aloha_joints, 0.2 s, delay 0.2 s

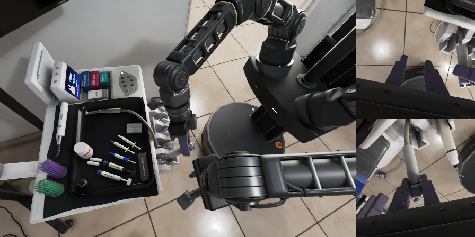R joints -14 61 7 54 2 68 50, 616 89 820, -9 45 -89, -55 -77 -33, 22. L joints 22 51 43 65 -46 78 12, 639 199 834, 2 -14 -99, -14 -98 13, 34. Torso joints 437. Camera 767 231 1364, -27 -41 -87, -91 40 10
[0.393, 0.896, 0.755, 1.136, -0.804, 1.359, 0.207, 0.31, -0.250, 1.069, 0.123, 0.942, 0.033, 1.183, 0.873, 0.20, 0.437]

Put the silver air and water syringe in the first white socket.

[0.391, 0.896, 0.755, 1.135, -0.804, 1.360, 0.209, 0.31, -0.238, 1.113, 0.112, 0.980, 0.030, 1.108, 0.861, 0.06, 0.437]
